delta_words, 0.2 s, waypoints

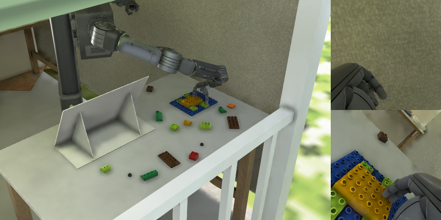R 178 1034 1704, -2 100 5, -67 -5 74, 70, tips 13 -2 104, 20 80 106, 5 82 107, -8 34 55, -18 33 50. L -195 824 2364, 27 94 19, -79 33 -51, 9, tips 14 -24 91, 14 -55 92, 5 -37 62, -8 -34 56, -18 -33 50. Base. Camera 1077, 0 55 84, 100 0 0

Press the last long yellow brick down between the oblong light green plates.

R left 1 up 27 near 10 tipnear 3 tipright 1 open 1t500500500i499500500m500499500r500500500l500500500 L right 37 down 20 near 52 tipnear 1 cw 12 tipleft 2 close 1i500501500m500500499r500500499l500500500 B500500500
